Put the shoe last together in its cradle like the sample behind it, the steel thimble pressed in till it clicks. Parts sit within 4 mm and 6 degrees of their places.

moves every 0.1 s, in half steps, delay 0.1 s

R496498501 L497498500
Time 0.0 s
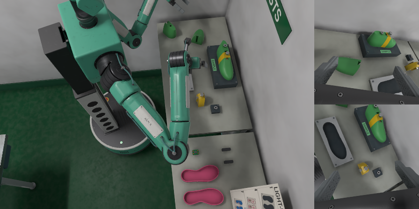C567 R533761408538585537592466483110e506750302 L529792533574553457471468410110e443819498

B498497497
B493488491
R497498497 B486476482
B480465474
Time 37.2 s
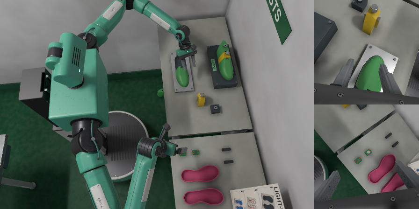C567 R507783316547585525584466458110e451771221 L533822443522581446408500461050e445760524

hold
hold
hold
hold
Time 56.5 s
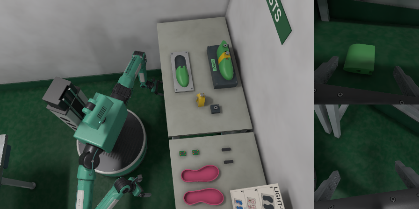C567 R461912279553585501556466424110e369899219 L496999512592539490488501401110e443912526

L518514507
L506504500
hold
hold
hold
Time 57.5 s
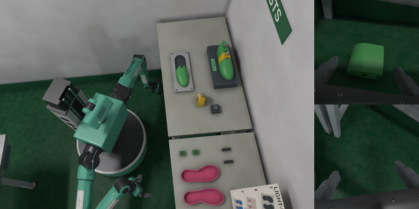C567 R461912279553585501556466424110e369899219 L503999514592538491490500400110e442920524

L564560491499502501500
L561548491
L547530494
L528518498
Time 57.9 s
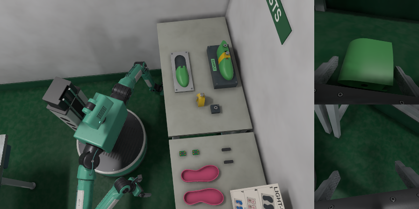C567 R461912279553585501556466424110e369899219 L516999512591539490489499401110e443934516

L513506499500500500500
hold
hold
L499498501500500500460
L499500501500500500460
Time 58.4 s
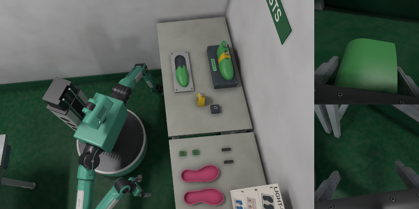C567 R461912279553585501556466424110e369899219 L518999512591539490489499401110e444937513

L500500500500500500460
L500500500500500500490
L500500500500500500490
L500500500500500500490
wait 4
L499480499
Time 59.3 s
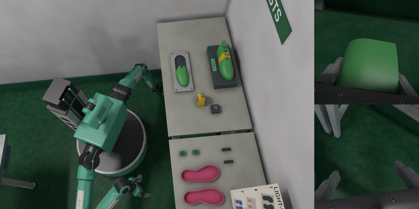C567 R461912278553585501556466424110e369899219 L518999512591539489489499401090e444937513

L496456499501498501500
R499498499 L485430493501496504500
L468418481500494511500
L448422469501490518500
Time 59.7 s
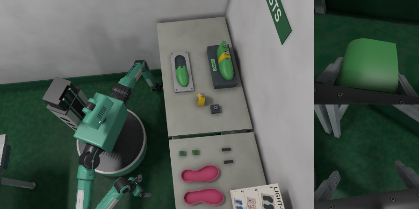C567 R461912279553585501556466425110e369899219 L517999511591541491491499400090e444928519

L436432459501488524500
L423448452501486527500
L417458449501486530500
L413468448499486531500
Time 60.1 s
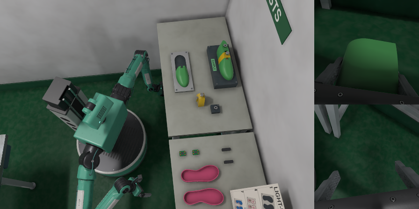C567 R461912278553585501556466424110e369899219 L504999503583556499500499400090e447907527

L413472448498484530500
L412476446497484531500
L410480445497484531500
L410484445495484532500
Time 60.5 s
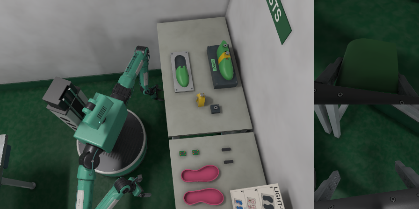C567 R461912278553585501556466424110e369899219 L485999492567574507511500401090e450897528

L412486446494484531500
L415488446492484530500
L416490448494486528500
L431492458494488523500
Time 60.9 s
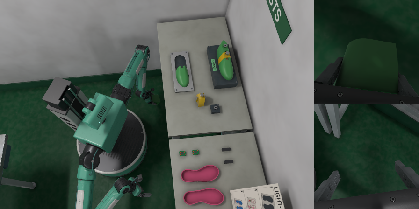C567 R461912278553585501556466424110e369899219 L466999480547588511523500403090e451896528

L452492471495492515500
L476496484497496508500
hold
L499498499
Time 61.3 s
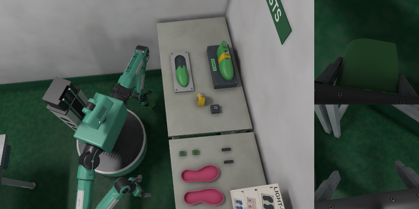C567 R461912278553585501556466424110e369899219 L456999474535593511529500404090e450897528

hold
hold
R499496501 L500494500
R499490501e500492500 L500488500e504490499
R499482499e499482501 L500480500e504482499
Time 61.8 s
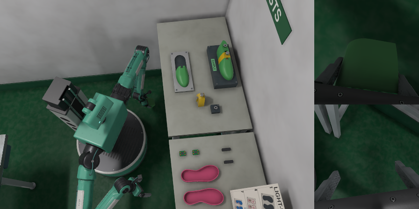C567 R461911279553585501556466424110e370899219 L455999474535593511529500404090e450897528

R499476499e497474500 L501474501e501476499
R500470500e500470500 L500468500e500472500
R499462501e500466500 L500462500e500464500
R497458500e500460500 L500456500e500458500
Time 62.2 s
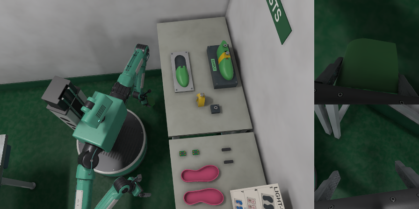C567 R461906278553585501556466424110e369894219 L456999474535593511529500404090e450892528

R497452500e503460500 L500450500e503454500
R500448500e507460499 L499446499e503450500
R500452500e506458500 L500448500e503452500
R499458499e500460500 L500456500e501458499
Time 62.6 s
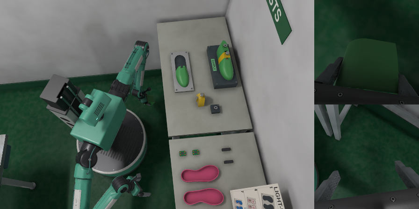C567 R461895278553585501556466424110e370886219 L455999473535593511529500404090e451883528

R497458500e500460500 L500456500e500458500
R499458501e500460500 L500458500e500460500
R500460500e500460500 L499458501e500460500
R500458500e500460500 L500456500e500460500
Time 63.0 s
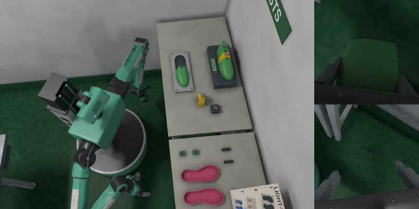C567 R461887279553585501556466424110e370877219 L456993474535593511529500404090e451874528

R499458499e500460500 L497456500e500460500
R497460500e500462500 L500458500e500462500
R497466500e500466500 L500464500e500466500
R499466501e500468500 L497466500e500468500
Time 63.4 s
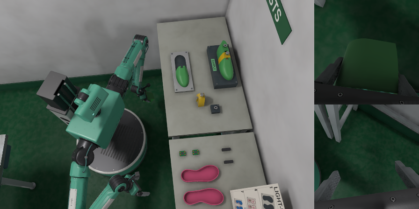C567 R461879278553585501556466424110e370869219 L456984474535593511529500404090e451865528

R500464500e500466500 L499462499e500464500
R499460499e500462500 L500458500e500460500
R497462500e500464500 L500460500e500462500
R497462500e500464500 L499460501e501462499
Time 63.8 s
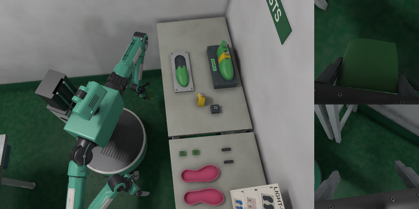C567 R461871278553585501556466424110e370861219 L456977474535593511529500404090e451858528

R499460501e501464501 L500458500e501462499
R500458500e500458500 L500458500e500460500
R499458499e500458500 L499458499e500460500
R499458499e500462500 L497456500e500460500
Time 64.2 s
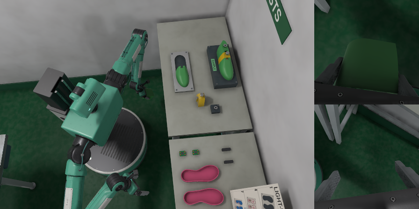C567 R461863278553585501556466424110e370853219 L456969474535593511529500404090e451850528

R497458500e500462500 L500454500e500458500
R499460501e500460500 L500456500e500458500
R499460501e500458500 L500458500e500460500
R497458500e500460500 L499458501e500460500
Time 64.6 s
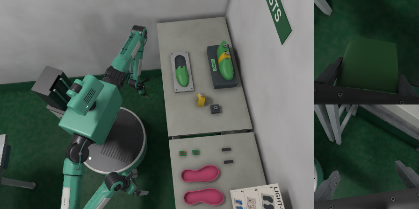C567 R461854278553585501556466424110e370845219 L456960474535593511529500404090e451841528

R497458500e500462500 L499458501e500460500
R499460499e500460500 L499456499e500460500
R500460500e500462500 L499458499e501460499
R497458500e501460501 L497456500e501458499
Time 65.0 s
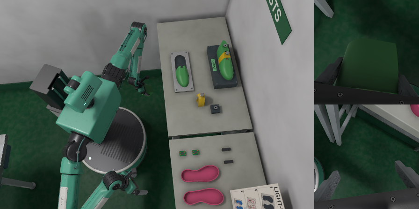C567 R461846278553585501556466424110e370836219 L456952473535593511529500404090e451833528

R497454500e500456500 L500452500e500456500
R497458500e500460500 L499456501e500458500
R499458499e501462501 L499458501e500460500
R500458500e500460500 L499458499e500460500
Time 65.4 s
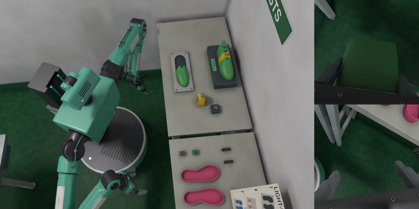C567 R461837278553585501556466424110e370827219 L456943474535593511529500404090e451824528

R499456501e500456500 L499454499e500458500
R497456500e500456500 L500452500e500456500
R497458500e500460500 L499456501e500458500
R497458500e500460500 L500456500e500458500
